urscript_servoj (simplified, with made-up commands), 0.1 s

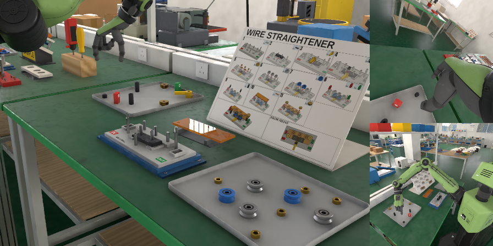R joints -35 133 89 55 79, 486 -335 148, -1 2 -100, 28 96 2, 44, tips 15 6 124, 15 87 126, 6 43 74, -10 41 66. Torso joints 566. Base. Camera -881 -400 423, 93 -13 -35, -14 -99 1
servoj([-0.6076, 2.3240, 1.5520, 0.9685, 1.3737])
rq_move(137)
set_thumb([0.015, 0.006, 0.124])
set_index([0.015, 0.087, 0.126])
set_middle([0.006, 0.043, 0.074])
set_ring([-0.010, 0.041, 0.066])
set_torso([0.566])
set_base([0.000, 0.000, 0.0000])

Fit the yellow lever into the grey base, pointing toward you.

servoj([-0.5978, 2.3136, 1.5104, 1.0150, 1.4033])
rq_move(151)
set_thumb([0.015, 0.012, 0.124])
set_index([0.015, 0.082, 0.126])
set_middle([0.006, 0.044, 0.073])
set_ring([-0.010, 0.040, 0.066])
set_base([0.000, 0.000, -0.0002])
